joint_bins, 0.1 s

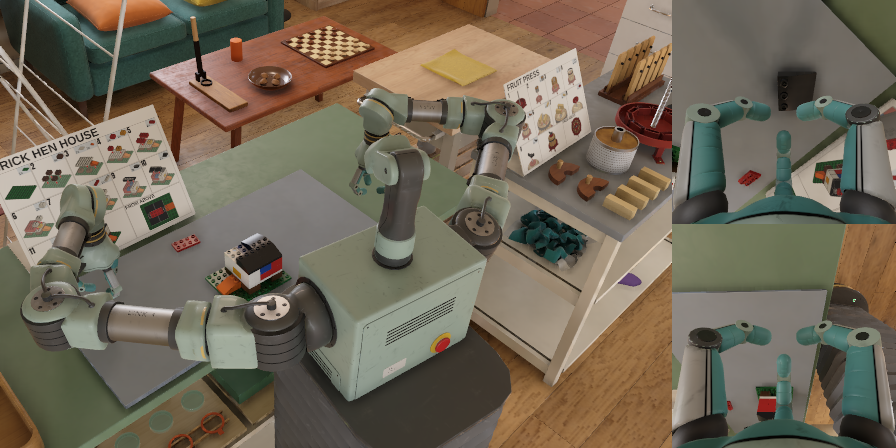R joints 104 57 -98 113 -117 110 42, 444 -293 968, 0 0 -100, -93 38 0, 31, tips 0 -24 132, 20 12 133, -20 12 133. L joints 83 55 -81 88 -132 114 68, 529 370 896, 0 0 -100, 31 95 0, 33, tips 0 24 133, 21 -13 133, -21 -13 133. Torso joints 322. Base. Camera -549 553 1965, 61 -46 -65, -56 -83 6

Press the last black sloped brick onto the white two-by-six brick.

127 130 127 128 127 127 126 56 128 128 128 128 128 128 128 128 128 128 128 128 128 128 128 128 59 128 128 128 128 128 128 128 128 128 128 128 128 128
